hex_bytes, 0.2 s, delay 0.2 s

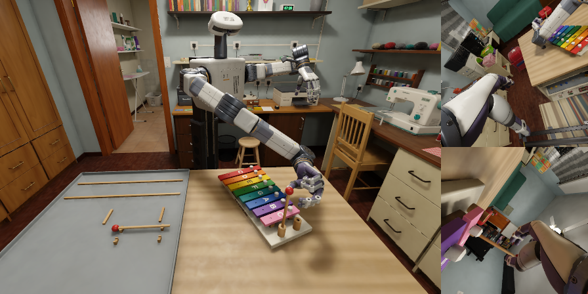R 211 384 440, -79 0 -61, 61 0 -79, 31, tips 15 24 124, 24 70 126, 7 70 126, -10 41 66, -21 39 59. L 422 224 1020, 0 100 0, -26 0 96, 96, tips 15 12 123, 21 -106 124, 4 -106 125, -13 -107 122, -28 -104 102. Base. Camera 533, 0 45 89, 100 1 0

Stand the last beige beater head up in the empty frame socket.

5DC7CE82C817838809ADC800800800800800800800800800800800800800800800800800800800800800000800800800800800800800800800800800800800800800800800800
